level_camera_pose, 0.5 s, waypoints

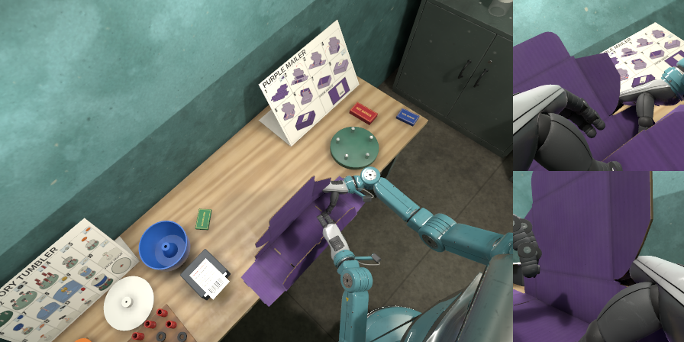R 68 1234 471, -60 55 -57, -80 -46 39, 72, tips 18 5 123, 22 92 126, 4 93 126. L 110 1187 383, -9 80 59, 47 56 -68, 45, tips 15 -20 124, 21 -80 126, 4 -80 125. Base. Camera 2067, -10 89 45, 99 11 0
R517809368440555443420454539072t500500500i500500500m500500500 L528797346491580559547556432045t500500500i500500500m500500500 B500500500

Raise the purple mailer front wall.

R517811367440556443420454539087t491485497i500500499m500499500 L516788330504588548557537427057t500508500i500498500m500498500
